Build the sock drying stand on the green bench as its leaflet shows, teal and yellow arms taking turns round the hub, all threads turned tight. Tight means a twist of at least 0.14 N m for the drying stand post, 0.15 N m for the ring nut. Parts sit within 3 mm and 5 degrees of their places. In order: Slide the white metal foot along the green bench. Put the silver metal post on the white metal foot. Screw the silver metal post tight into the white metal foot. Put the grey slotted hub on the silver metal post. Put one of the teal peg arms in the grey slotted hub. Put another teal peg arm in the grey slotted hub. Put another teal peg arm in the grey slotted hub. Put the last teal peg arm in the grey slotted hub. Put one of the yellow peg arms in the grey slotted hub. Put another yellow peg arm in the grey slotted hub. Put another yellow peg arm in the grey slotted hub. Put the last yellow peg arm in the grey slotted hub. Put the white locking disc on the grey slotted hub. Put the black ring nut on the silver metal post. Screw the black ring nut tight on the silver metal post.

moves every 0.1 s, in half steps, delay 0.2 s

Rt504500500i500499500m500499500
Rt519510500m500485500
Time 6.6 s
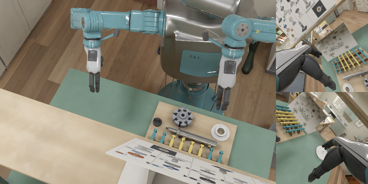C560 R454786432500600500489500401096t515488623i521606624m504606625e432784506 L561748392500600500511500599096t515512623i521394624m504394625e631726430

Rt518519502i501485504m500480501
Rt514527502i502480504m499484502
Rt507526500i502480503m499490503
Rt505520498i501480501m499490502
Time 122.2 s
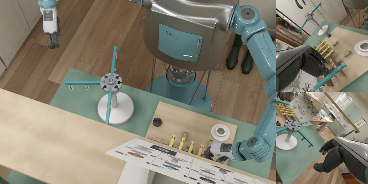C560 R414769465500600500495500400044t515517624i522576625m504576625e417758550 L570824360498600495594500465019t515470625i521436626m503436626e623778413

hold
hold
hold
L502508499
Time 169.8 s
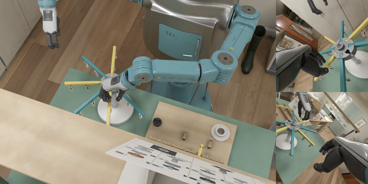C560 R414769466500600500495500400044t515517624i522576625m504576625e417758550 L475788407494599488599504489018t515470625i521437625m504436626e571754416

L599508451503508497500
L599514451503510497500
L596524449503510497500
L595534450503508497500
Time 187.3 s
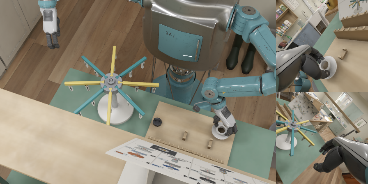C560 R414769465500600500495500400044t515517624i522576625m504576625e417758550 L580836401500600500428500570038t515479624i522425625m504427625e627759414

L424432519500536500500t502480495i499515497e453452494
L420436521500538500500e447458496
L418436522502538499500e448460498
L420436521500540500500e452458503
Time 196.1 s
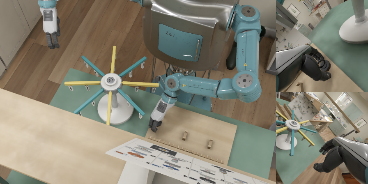C560 R414769465500600500495500400044t515517624i522576625m504576625e417758550 L513846412500600499554500584052t515486625i521420625m504420625e591771410

Lt500487500i500512500m500512500
Lt500492500i500508500m500508500
Lt500492498i500505499m500502499
Lt501486497i500508498m500502499
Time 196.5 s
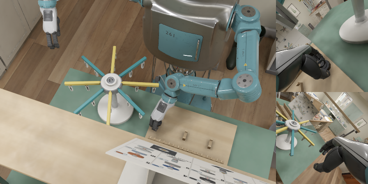C560 R414769465500600500495500400044t515517624i522576625m504576625e417758550 L514846412500600499554500584036t515479625i521428626m504429626e591771410

Lt502481495i500512497m500504498
hold
Lt502481495i499515496m500506498
hold
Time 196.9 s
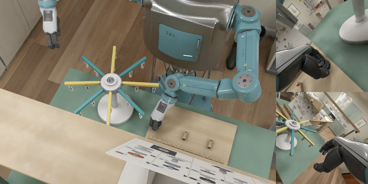C560 R414769465500600500495500400044t515517624i522576625m504576625e417758550 L514846412500600499554500584032t515476624i522428625m504430625e591771410

L500502500
hold
hold
L500470500
L500436500
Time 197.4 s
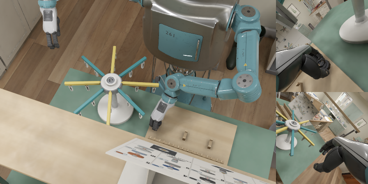C560 R414769465500600500495500400044t515517624i522576625m504576625e417758550 L514846412500600499554500584031t514476624i521428625m504431624e591771410

L496412501500504500500e515444499
L494406502500508500500e513438501
L491400503500512500500e517434505
L491398503500514500500
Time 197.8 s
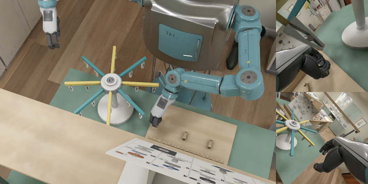C560 R414769465500600500495500400044t515517624i522576625m504576625e417758550 L513835412500600499555500583032t514476624i521428625m504431624e593764409

L491398503500514500500
L491400503502514499500t504481495
Re502500499 L488398502502514499500e513448512
L489398504500516500500e508446516
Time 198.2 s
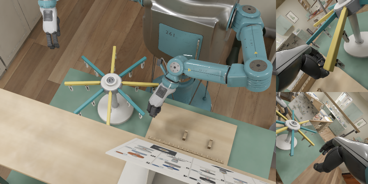C560 R414769465500600500495500400044t515517624i522576625m504576625e417758550 L512813413500600499563501578031t514476624i521428625m504431624e596752411

L484400508501516502500
L474404510501516502500
L453420517500518500500
L433438527500518500500
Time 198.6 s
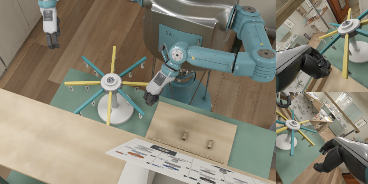C560 R414769465500600500495500400044t515517624i522576625m504576625e417758550 L508789414499600500572501569031t516476624i521428625m504431624e597739414

L416462533500518500500e426482519
L409482538501516502500e418490522
L408494538501516502500e417498524
L408500538501516502500
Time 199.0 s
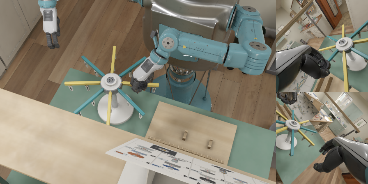C560 R414769465500600500495500400044t515517624i522576625m504576625e417758550 L496778419500600500580500560031t516476624i521428625m504431624e587736417

L407508536501514502500
L413518534499514503500t501481495
L439528525499510503500
L468536512
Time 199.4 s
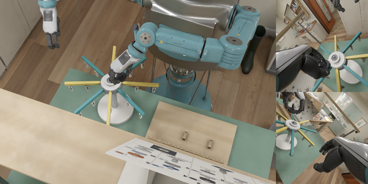C560 R414769465500600500495500400044t515517624i522576625m504576625e417758550 L473778429499600501587500549031t516476624i521428625m504431624e564738425

L489526504500502500500
hold
L500500500
L501498497499500503500
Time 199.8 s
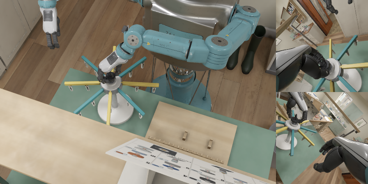C560 R414769465500600500495500400044t515517624i522576625m504576625e417758550 L467784431499600501589500546031t515476624i521428625m504431624e560741426

hold
L500500500
L501502502
L501508502501500497500
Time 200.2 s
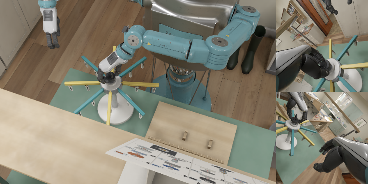C560 R414769465500600500495500400044t515517624i522576625m504576625e417758550 L467784431498600501589501546031t515476624i521428625m504431624e561741426

L500514500
L500516500502500499500
L500516500502500499500
L500510500
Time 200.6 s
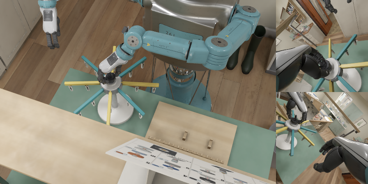C560 R414769465500600500495500400044t515517624i522576625m504576625e417758550 L467785431499600501589500546031t515476624i521428625m504431624e561742426

hold
hold
L500504500500508500500
L500504500500518500500
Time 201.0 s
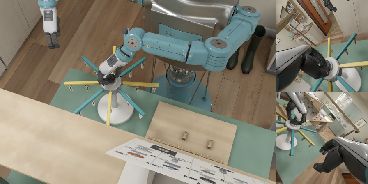C560 R414769465500600500495500400044t515517624i522576625m504576625e417758550 L467787431499600502589500546031t515476624i521428625m504431624e560743425

L500504500500536500500e508516488
L500504500499552498500
L500504500501566497500
L500504500502574499500e492530495
